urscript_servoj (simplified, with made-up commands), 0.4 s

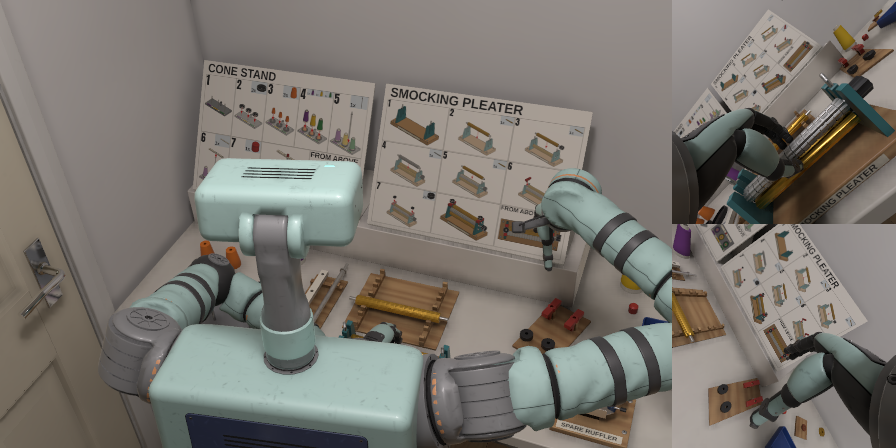R joints 54 87 -34 117 99 -81 60, 491 -311 1066, 0 0 -100, 98 18 0, 81, tips 13 -10 103, 18 89 104, 3 90 105. L joints 72 21 -96 120 41 -123 150, 381 -52 872, 40 -10 -91, -89 19 -41, 25, tips 13 -20 105, 20 -58 105, 6 -58 105. Torso joints 256. Base. Camera -598 -271 1998, 75 23 -63, 22 -97 -9
right: servoj([0.9443, 1.5154, -0.5889, 2.0428, 1.7278, -1.4061, 1.0500])
right: rq_move(0)
right: set_thumb([0.013, -0.010, 0.103])
right: set_index([0.018, 0.089, 0.104])
right: set_middle([0.003, 0.090, 0.105])
left: servoj([1.2649, 0.3640, -1.6820, 2.0967, 0.7183, -2.1388, 2.6125])
left: rq_move(177)
left: set_thumb([0.013, -0.020, 0.105])
left: set_index([0.020, -0.058, 0.105])
left: set_middle([0.006, -0.058, 0.105])
set_torso([0.256])
set_base([0.000, 0.000, 0.0000])

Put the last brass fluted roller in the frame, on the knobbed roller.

left: servoj([1.2483, 0.3683, -1.6507, 2.1270, 0.7387, -2.1809, 2.6021])
left: rq_move(174)
left: set_thumb([0.013, -0.021, 0.105])
left: set_index([0.020, -0.059, 0.105])
left: set_middle([0.006, -0.057, 0.105])
set_base([0.000, 0.000, 0.0001])
